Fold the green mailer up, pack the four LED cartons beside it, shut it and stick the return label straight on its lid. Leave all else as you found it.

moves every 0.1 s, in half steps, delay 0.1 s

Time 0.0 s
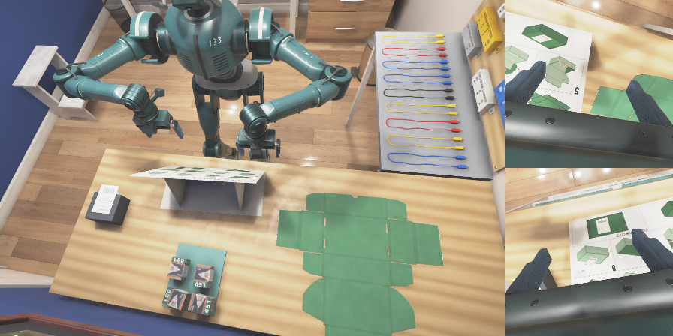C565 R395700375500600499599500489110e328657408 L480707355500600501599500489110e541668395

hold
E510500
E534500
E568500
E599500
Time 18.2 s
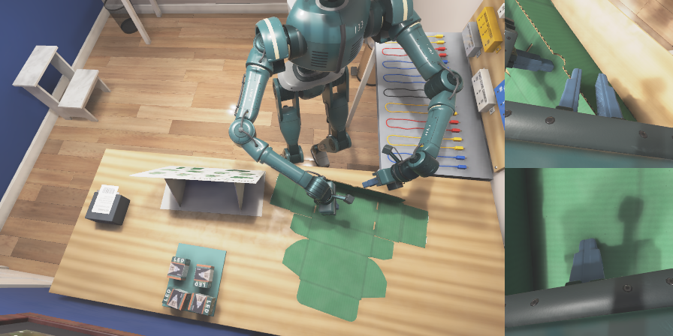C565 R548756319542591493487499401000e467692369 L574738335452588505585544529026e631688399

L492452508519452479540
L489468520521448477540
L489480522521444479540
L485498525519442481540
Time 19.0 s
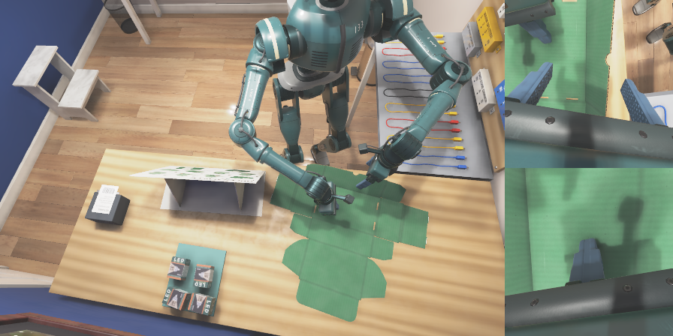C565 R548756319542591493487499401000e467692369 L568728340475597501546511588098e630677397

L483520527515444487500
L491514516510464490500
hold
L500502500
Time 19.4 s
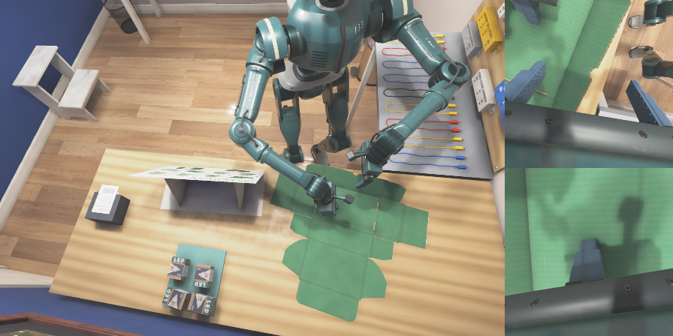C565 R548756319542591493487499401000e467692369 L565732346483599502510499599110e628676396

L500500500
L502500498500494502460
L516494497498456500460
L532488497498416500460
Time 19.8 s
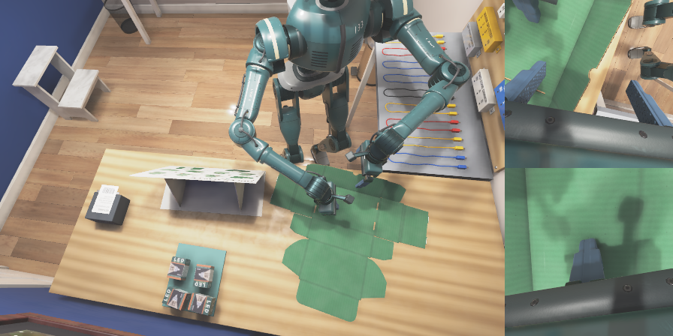C565 R548756319542591493487499401000e467692369 L565732346483599502508499600105e629676397

L544486496498398504460
L552492492498394510460e557486528
L563498487495394518460e566496539
L573502481493396524465
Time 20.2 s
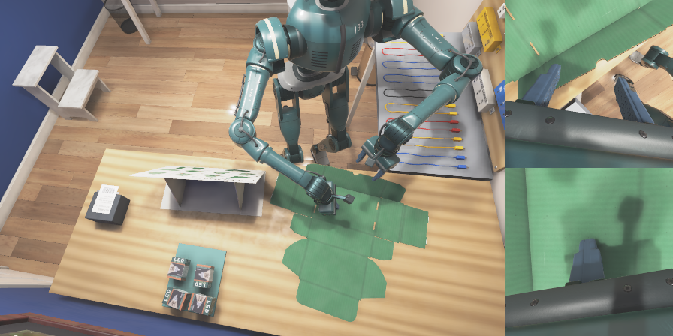C565 R548756319542591493487499401000e467692369 L574729345484598488442500582069e639674401

L577506479491396526500
L575508479491396526500
L569510481495398532500
L561514483496402540500
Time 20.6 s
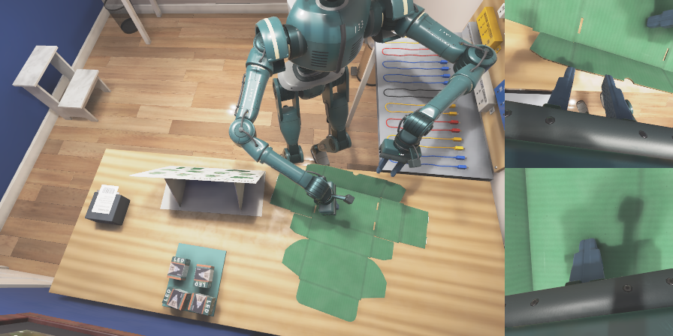C565 R548756319542591493487499401000e467692369 L590730341484593468402489518034e652676411

L551520484498404548500
L543524486500408554500
L541524488500408556500
L539522488498414552500
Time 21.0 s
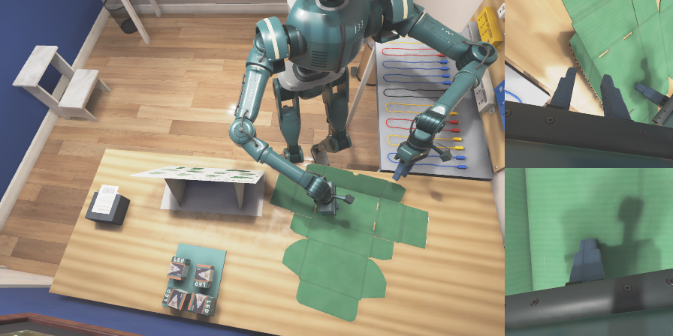C565 R548756319542591493487499401000e467692369 L601734338481587454423458453034e660684421

L522514491499446532500e511516520
Le504504506
L500500498500498502500
hold
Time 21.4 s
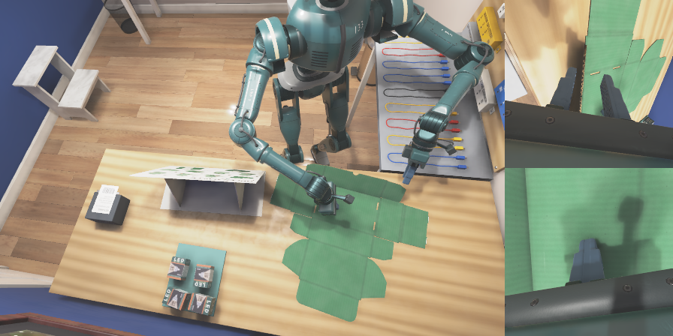C565 R548756319542591493487499401000e467692369 L606736337481581445460442429034e663689426

L500504496
L497524486502494504500
L495546476504488506500
L495556472506488508500
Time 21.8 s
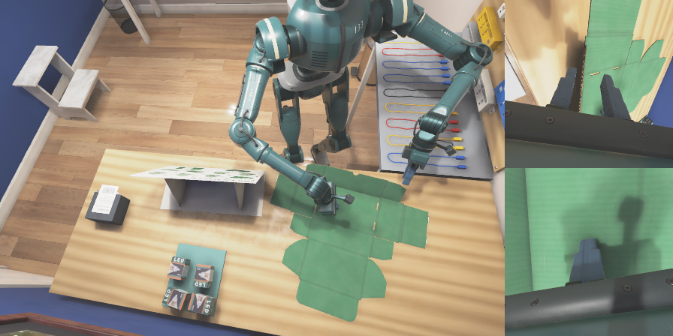C565 R548756319542591493487498401000e467692369 L606738336481581445462442428034e662690425

L493550472504488508500
L497532482
L500512494500498502500
hold
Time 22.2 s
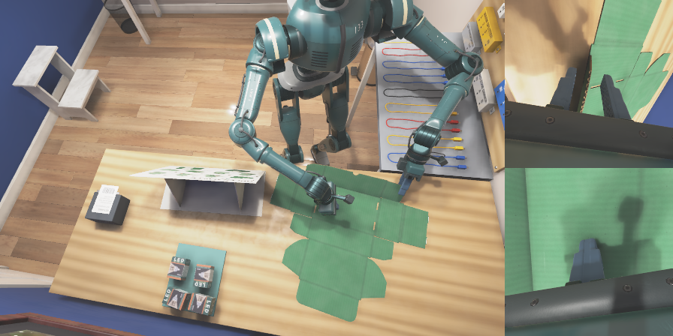C565 R548756319542591493487499401000e467692369 L605748331481582446471442424034e657695422

L500500500500500500466
hold
hold
hold
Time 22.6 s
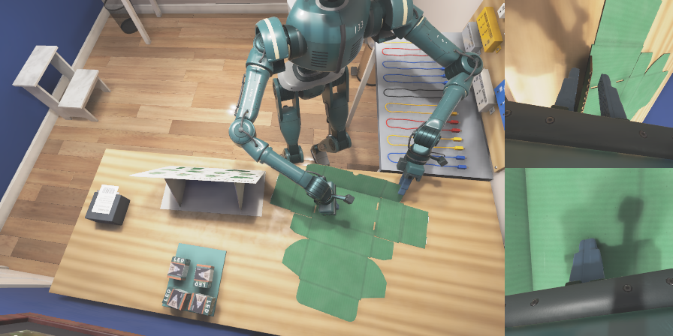C565 R548756319542591493487499401000e467692369 L605748331481582445471442424023e658695422

hold
hold
L500502498
hold
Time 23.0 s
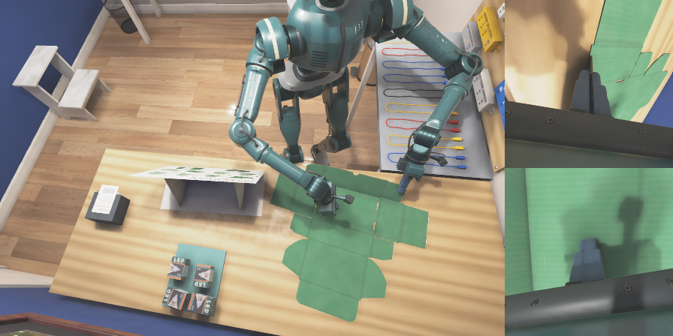C565 R548756319542591493487499401000e467692369 L605748331481582445471442424002e658695422

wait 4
L500504496
hold
hold
L495498484515516485500
L487490471525536469500
L479486467516554461500
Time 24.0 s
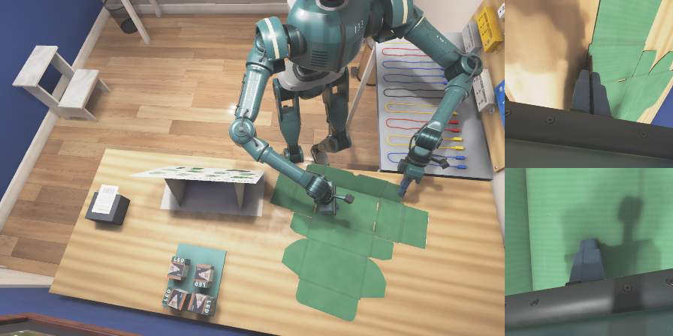C565 R548756319542591493487498401000e467692369 L604747329483586453461450423002e656694419

L475488471500568462500e462468456
L469490477488574463500e473474471
L467490483484574463500
L464492488481574465500
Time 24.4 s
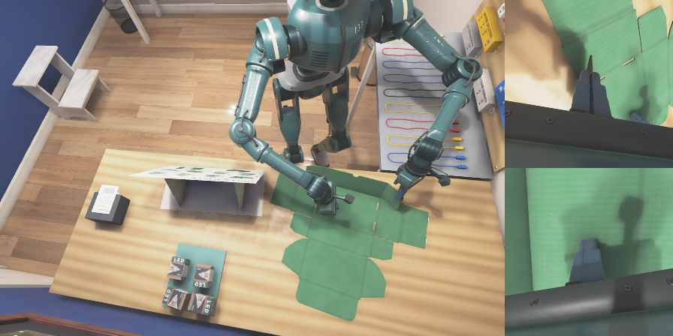C565 R548756319542591494488499401000e467692368 L599743323485591460418466454002e647687409

L466494493481570467500
L478498495487544479500
L492502498494516492500
hold
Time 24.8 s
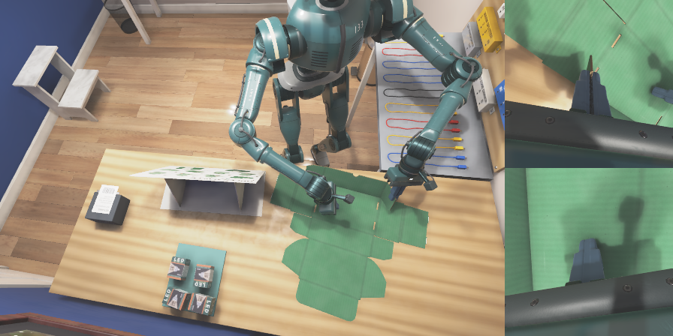C565 R548756319542591494488499401000e467692369 L594742322485589458402480494002e645684406

hold
L484502501491528486500
L470500505483556471500
L464502508481566465500
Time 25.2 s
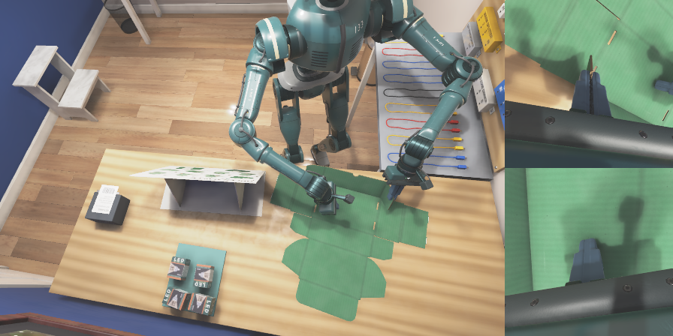C565 R548756319542591494488499401000e467692369 L592741323484588456401487509002e645684406

L465504513483568465500
L465508515485568465500
L469510517488568463500
L471514519488568463500
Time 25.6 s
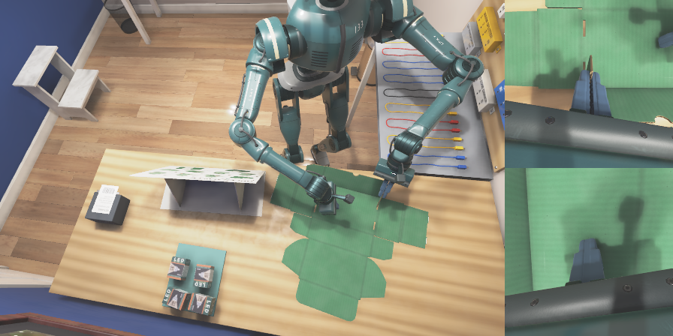C565 R548756319542591494488499401000e467692369 L585741325484587453418515556002e644682405

L475516523488568463500e494482494
L481516523487566465500
L487518523489562468500
L491518522489558470500
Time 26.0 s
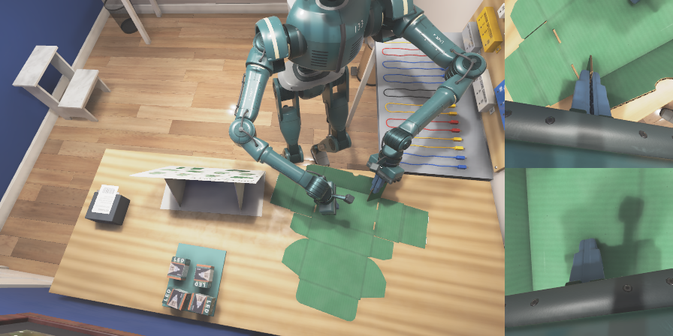C565 R548756319542591494488499401000e467692369 L580743331484587453461538584002e643678404

L493516518491548476500
L502506496500500502500
L509494472511448530500
L518490463516422545500
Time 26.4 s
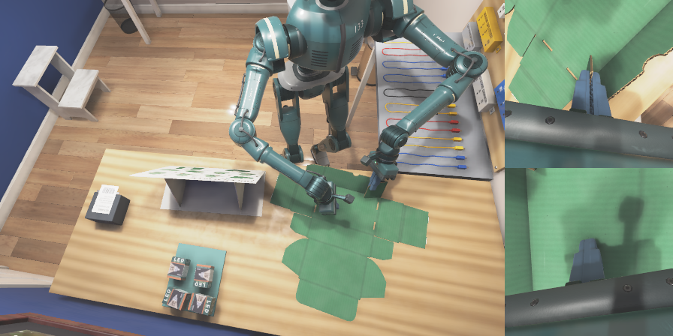C565 R548756319542591494488499401000e467692369 L579744333484587453475542587002e644677405

L526492465514418549500e506520506
L531494469512416551500e512520511
L533496475510420548511e515518513
L527500483506440536500e512518511
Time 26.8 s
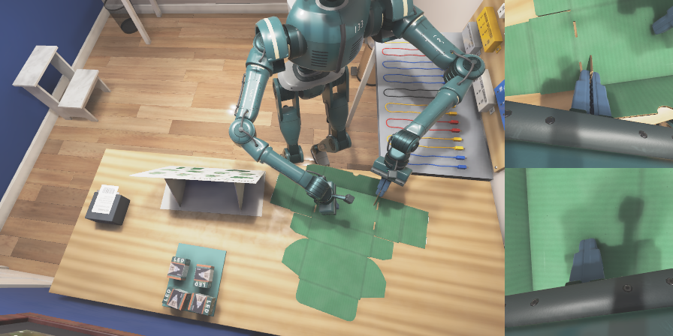C565 R548756319542591494488499401000e467692369 L585741326483586452419515556002e644681405

L518500489503464522519
L514500495503474516500
L512494499503478514540
L513464521502490506540
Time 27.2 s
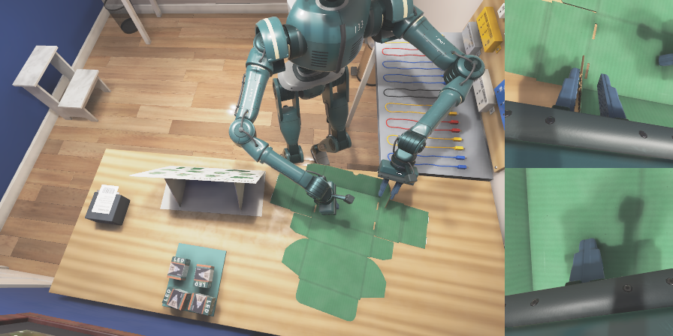C565 R548756319542591494488499401000e467692369 L588741324482585450405499531030e647683408

L512434541500504498540
L502440540505530488540
L489470528513556479540
L475492513517576471540
